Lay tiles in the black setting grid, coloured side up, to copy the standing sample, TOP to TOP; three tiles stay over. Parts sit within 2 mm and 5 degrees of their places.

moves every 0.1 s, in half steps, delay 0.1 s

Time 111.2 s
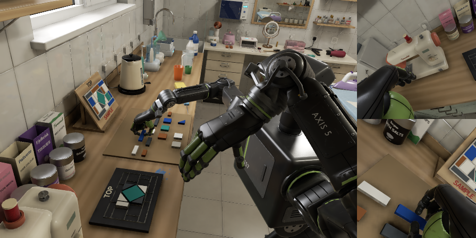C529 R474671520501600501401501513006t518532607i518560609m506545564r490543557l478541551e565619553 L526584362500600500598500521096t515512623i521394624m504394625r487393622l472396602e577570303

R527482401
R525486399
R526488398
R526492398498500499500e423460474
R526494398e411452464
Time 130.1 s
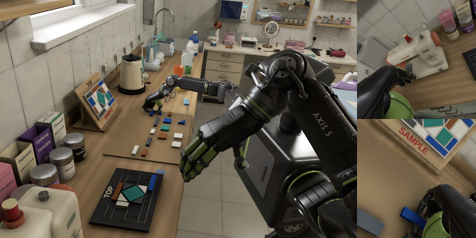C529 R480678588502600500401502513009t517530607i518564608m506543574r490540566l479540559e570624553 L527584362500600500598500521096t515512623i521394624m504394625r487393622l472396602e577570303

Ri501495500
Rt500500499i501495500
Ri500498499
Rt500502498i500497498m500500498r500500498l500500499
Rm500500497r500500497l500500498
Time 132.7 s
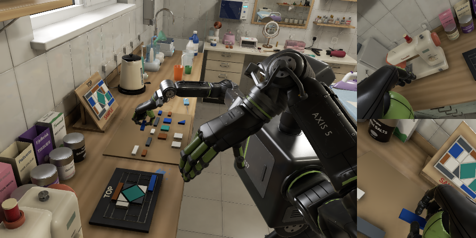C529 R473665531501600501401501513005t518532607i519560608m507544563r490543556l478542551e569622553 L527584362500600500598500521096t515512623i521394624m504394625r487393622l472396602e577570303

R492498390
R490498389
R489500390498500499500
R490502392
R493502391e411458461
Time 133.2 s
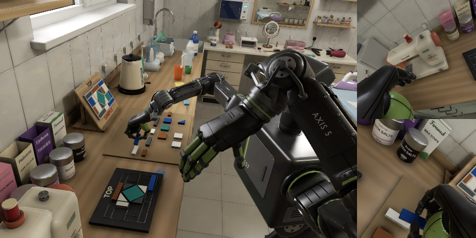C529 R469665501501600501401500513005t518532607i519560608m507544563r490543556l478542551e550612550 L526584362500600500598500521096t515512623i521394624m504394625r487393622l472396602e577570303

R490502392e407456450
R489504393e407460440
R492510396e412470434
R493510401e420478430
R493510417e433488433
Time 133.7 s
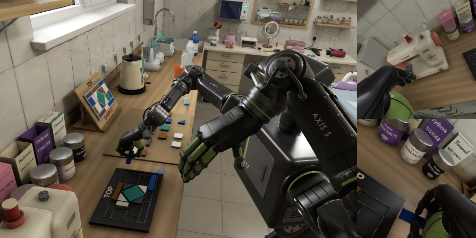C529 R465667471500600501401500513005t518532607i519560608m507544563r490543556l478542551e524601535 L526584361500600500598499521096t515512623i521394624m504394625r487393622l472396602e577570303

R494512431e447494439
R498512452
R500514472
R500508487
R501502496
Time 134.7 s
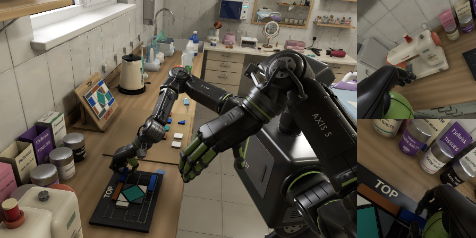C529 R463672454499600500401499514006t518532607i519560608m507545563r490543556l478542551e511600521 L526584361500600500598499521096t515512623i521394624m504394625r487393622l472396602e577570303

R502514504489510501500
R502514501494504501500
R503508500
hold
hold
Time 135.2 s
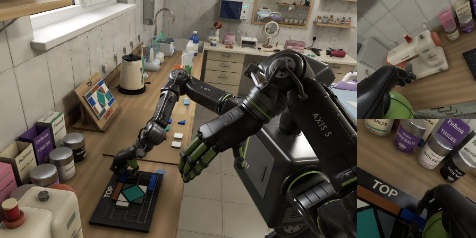C529 R463675454498600493402499521006t518532607i519560608m507545562r490543556l478542551e511603522 L526584361500600500598499521096t515512623i521394624m504394625r487393622l472396602e577570303

R502498501
Rt501508496i501492495
Rt500503498i500496498
Rt500499500i500501500
Rt500497501i500503500
Rt500496500i500504500
Rt500498500i500504500m500499503r500499502l500499501
Rt500500499m500499506r500497503l501498505
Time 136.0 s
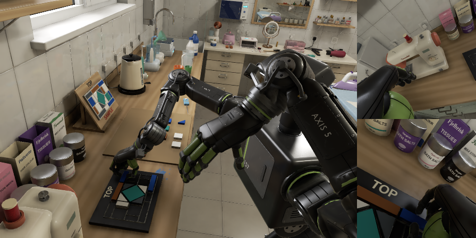C529 R463675454498600493402499521010t518529608i518562608m507545562r490543556l478542551e511603523 L526584361501600500598499521096t515512623i521394624m504394625r487393622l472396602e577570303

Rr500498506l501499504
Ri499500500m500500506r500499504l501498504
Rm500500505r500500503l500499504
Rm500499505r500500502l500499504
Rt500497500i500503500m500500502r500500502l500501503
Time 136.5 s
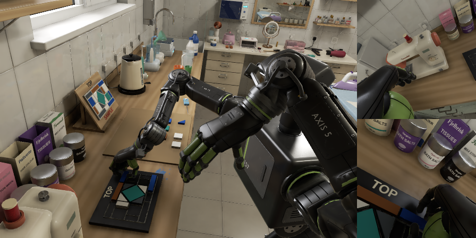C529 R463675454498600493402499521011t518529607i518565608m507544571r490540562l479539556e511603523 L526584361500600500598499521096t515512623i521394624m504394625r487393622l472396602e577570303

R503490500t498489500i499512499m500500502r500500502l501500502
R502478501r500500502
R506470515502514501500t499492500r500500502
R513468531503534500500t500497500e505482504
R519474549503550500500e504482501
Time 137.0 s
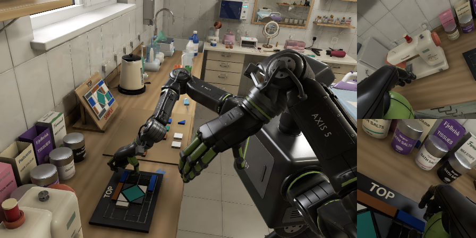C529 R464671455497600493403499525027t516518607i517576607m507544574r490540565l479539560e512602523 L526584361500600500598499521096t515512623i521394624m504394625r487393622l472396602e577570303

R522482562504562498500
R525490567504570495500
R526494570504574495500
R526498573504576495500e502500501
R526502573504576495500e503502505
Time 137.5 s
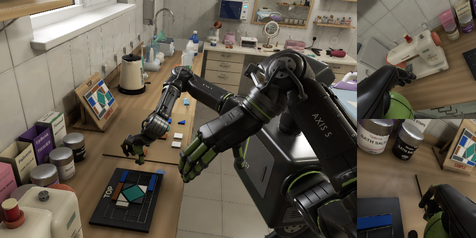C529 R470667472496600498433499574028t516517607i516576607m507544574r490540566l479539560e513600524 L526584361500600500598499521096t515512623i521394624m504394625r487393622l472396602e577570303

R524504571504574495500e507506511
R523510567503570497500
R522514559503560497500
R518516548501550496500
R513518534500536497500
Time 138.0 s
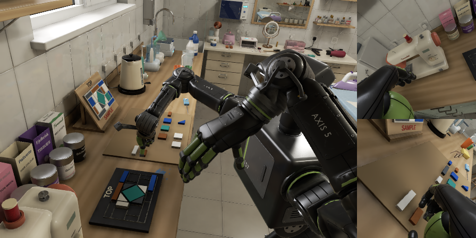C529 R476669490499600501493499600028t516517607i516576607m507544574r490540566l479539560e515603527 L526584361501600500598499521096t515512623i521394624m504394625r487393622l472396602e577570303

R509520520501522498500
R505514509501510498500
hold
hold
R503498500
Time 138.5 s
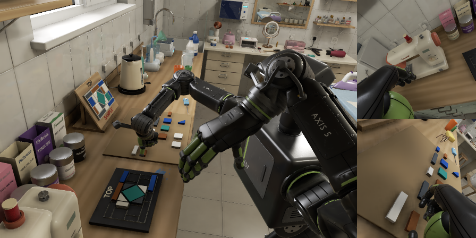C529 R478674496501600502512498599028t516517607i516576607m507544574r490540566l479539560e516605529 L526584361500600500598499521096t515512623i521394624m504394625r487393622l472396602e577570303

hold
hold
R501498498
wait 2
R503510500502502501500
R504520498
R503514500
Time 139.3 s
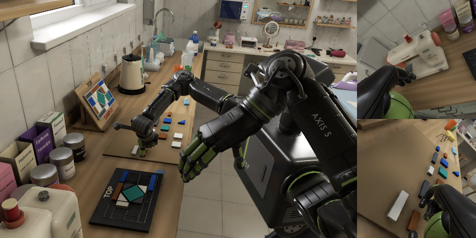C529 R478675495500600502512498599028t516517607i516576607m507544574r490540566l479539560e516606528 L526584361500600500598499521096t515512623i521394624m504394625r487393622l472396602e577570303

hold
R503498500
hold
Rt500506500i500495501
hold
Ri500495500
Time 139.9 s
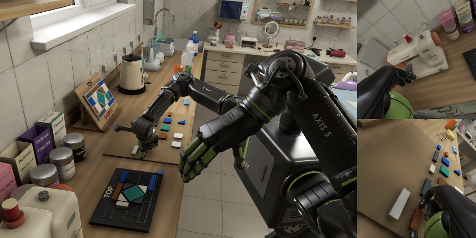C529 R478677495500600502513498599024t516520607i516574608m507544574r490540566l479539560e515607528 L526584361500600500598500521096t515512623i521394624m504394625r487393622l472396602e577570303

Rt500499500
Rt500500499i500497499m500500499l500500499
Rt501501499i501496499m500500497r500501498l500500498
Rt501504499i501495499r500500497l500500497
Rm500500497r500500497
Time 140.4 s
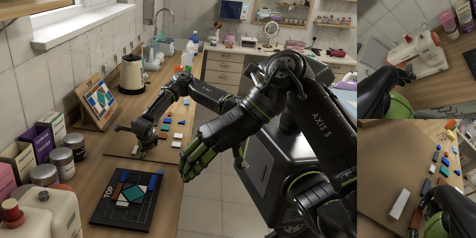C529 R478677495500600502512498599022t517521606i517571608m507544572r490540565l479539558e515607528 L526584361500600500598499521096t515512623i521394624m504394625r487393622l472396602e577570303

Rt500505499i500494499m500500497r500500497l501501498
Rt500506498i501494498m500500497l501501498
Rt500507498i501493498m500500497r500501498
Ri501492497m500500497r500501498l500501498
hold
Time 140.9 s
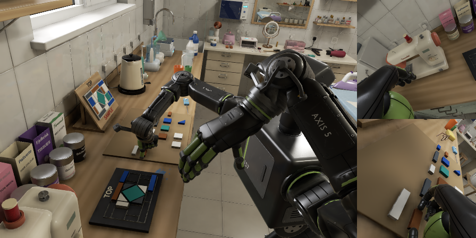C529 R478677495500600502512498599021t517521607i517571608m507544568r490541561l479540555e515607528 L526584361500600500598499521096t515512623i521394624m504394625r487393622l472396602e577570303

R503498500t500509498i501491497m500500497r500501497l500500498
R501488496500496500500
R500474487500490500500i502490496m500501498l500501498
R498466470502474501500t501510496m500501498r499501498e493478489
R495464455502458501500
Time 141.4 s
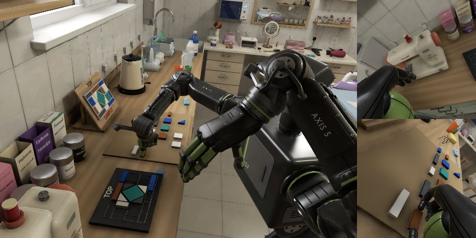C529 R478673493500600502506498600022t517521607i517571608m507545564r490542558l479541552e515606528 L526584362501600500598499521096t515512623i521394624m504394625r487393622l472396602e577570303

R495468439502444501500
R494474428503434503500
R492480421503428503500e483480476
R492486421503424503500e486478476
R492490421503424503500t500509497r500501499l500500499e488484477
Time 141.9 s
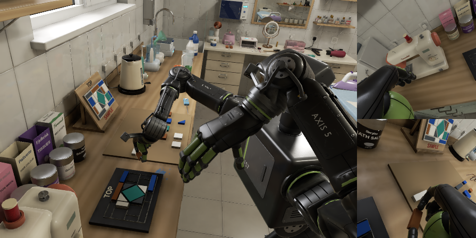C529 R475667475497600504449495586022t517521607i517571608m507545563r490543556l478541552e511600521 L526584361501600500598499521096t515512623i521394624m504394625r487393622l472396602e577570303

R493494420502424504500e490492481
R493500422500426503500e493496489
R494504428500432503500e495496493
R495508439499442504500
R496512451497452503500
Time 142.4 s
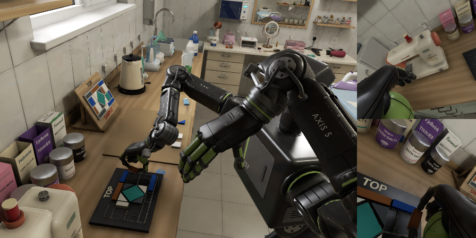C529 R472667453493600504406492534022t517521607i517571608m507545563r490543556l478541551e508597516 L526584361500600500598499521096t515512623i521394624m504394625r487393622l472396602e577570303

R497518466499466502500
R497520482499480502500
R499514492
hold
hold
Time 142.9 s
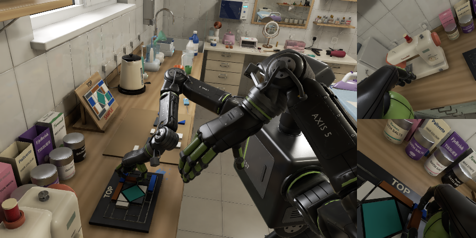C529 R471671446491600502401491512022t517521607i517571608m507545563r490543556l478541551e507600515 L526584361500600500598499521096t515512623i521394624m504394625r487393622l472396602e577570303

hold
hold
R502506501
R503514503501500498500
R502514501
R502510501
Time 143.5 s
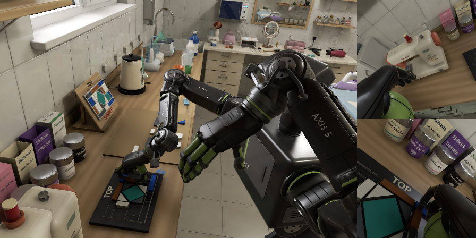C529 R471673447492600502401492512022t517521607i517571608m507545563r490543556l478541551e507601515 L526584361500600500598499521096t515512623i521394624m504394625r487393622l472396602e577570303

R502504501
hold
hold
Rt500505498i501495498
Rt501500500i500499500
Rt500498500i500502500
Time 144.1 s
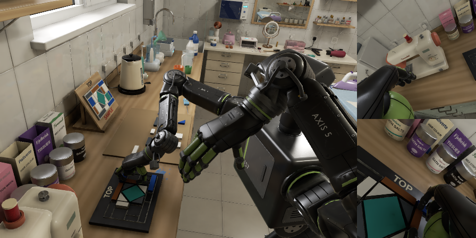C529 R471675447492600502401492512022t517521607i517571608m507545563r490543556l478541551e507602515 L526584361500600500598499521096t515512623i521394624m504394625r487393622l472396602e577570303

Rt498496500i499504500
Rt499497500m500500501
Rm500499505r500499502l500499501
Rm500498507r500498506l501498505
Rt500501500m500499507r500498504l501499504
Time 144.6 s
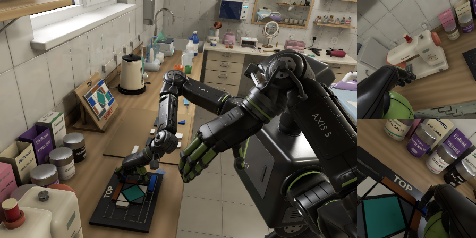C529 R471675447492600502401492512027t517518607i516575608m507544566r490543557l478541551e507602515 L526584361500600500598499521096t515512623i521394624m504394625r487393622l472396602e577570303

R502494501m500500506r500498506l501499503
R502486501r500499505l500500502
R503484500i500500499
R503490500m500500501l500500502e501488498
Rr500500501
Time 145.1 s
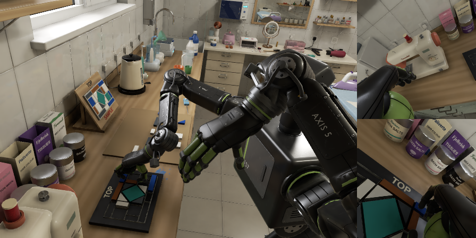C529 R471672447492600502401492512026t516519607i516575608m507544573r490540565l478540557e507601516 L526584361500600500598499521096t515512623i521394624m504394625r487393622l472396602e577570303

Rr500500501l501500502
hold
R502492501t500504499i500495500l501500502
R502482501
R503474513
R507472536t500502500i500495500
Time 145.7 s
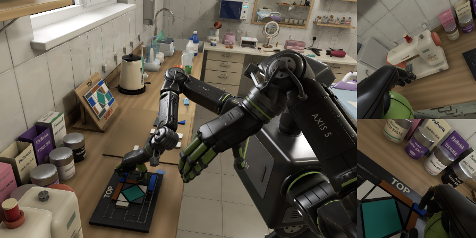C529 R471671447492600502401492512021t516522606i517571607m507544574r490540566l479539559e507599516 L526584361500600500598499521096t515512623i521394624m504394625r487393622l472396602e577570303

R509476562500500497500
R513484583t501503500
R514490597500500497500t501503500i500498500e580514586
R514494604500500497500t501503500e594524587
R514498604500500497500t500499500e604534582
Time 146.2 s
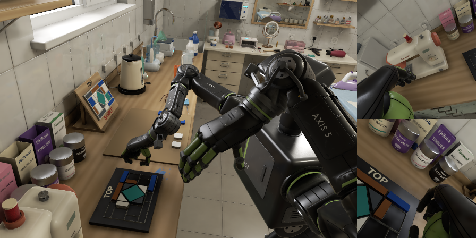C529 R473666465494600502401494512015t517526606i517566607m507544574r490540566l479539560e522600533 L526584361500600500598499521096t515512623i521394624m504394625r487393622l472396602e577570303

R515502605500500497500t500501499i501497499m500500499r500500499l500500499
R514504604501500496500t500502500i500500501m500500501r501500500l500499500
R514506604i500498499m499500500r500500499l500500499
R513508601501502498500t500500501i500501501m500500501r500500501l500500501
R511512597500502497500t500501500i500501500
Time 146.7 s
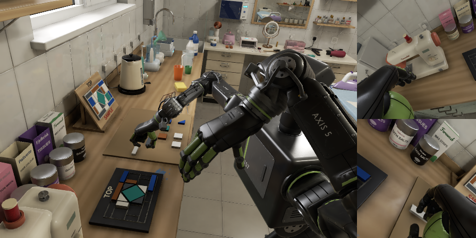C529 R478667494498600501401498512011t517528606i518564608m506543574r491540566l479539559e552613551 L526584362500600500598499521096t515512623i521394624m504394625r487393622l472396602e577570303

R510516586
R510520570503500497500
R505520551e537520502
R502520530
R501514514t500499500
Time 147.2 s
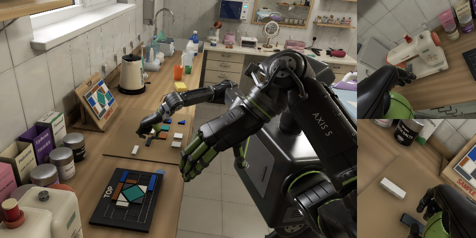C529 R481672516501600501401501513011t517529606i518565608m507543574r490540567l479539560e570623553 L527584362500600500598500521096t515512623i521394624m504394625r487393622l472396602e577570303

hold
hold
hold
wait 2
R498498496
hold
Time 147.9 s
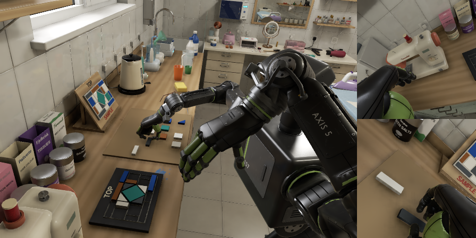C529 R481674518501600502401501513011t517528606i518565608m507543574r490540567l479539560e572623553 L527584362500600500598500521096t515512623i521394624m504394625r487393622l472396602e577570303

hold
hold
R501510498498500499500
R501520498498502499500
R501514498
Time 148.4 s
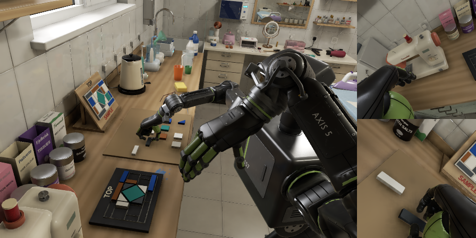C529 R481676518502600501401502513011t517528606i518565608m507543574r490540567l479539560e571623553 L527584362500600500598500521096t515512623i521394624m504394625r487393622l472396602e577570303

hold
R500498497
hold
Rt500505500i500495500
hold
Ri500495500
Ri500495500
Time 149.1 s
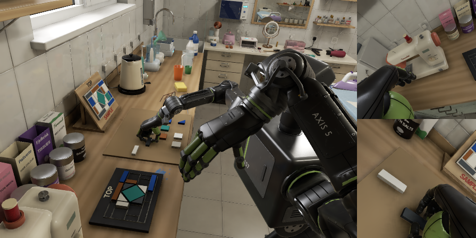C529 R481678518502600501401502514006t517532606i518562608m507543574r490540567l479539560e571623553 L527584362500600500598500521096t515512623i521394624m504394625r487393622l472396602e577570303

Rt500499499i500498499r500500499l500500499
Rt501502498i501496497m500500498r500500497l500500498
Rt501506497i501493496m500500497l501500497
Rt501507497m500500497r500500497
Rt501508496i502491496m500500497r500500497l501501497
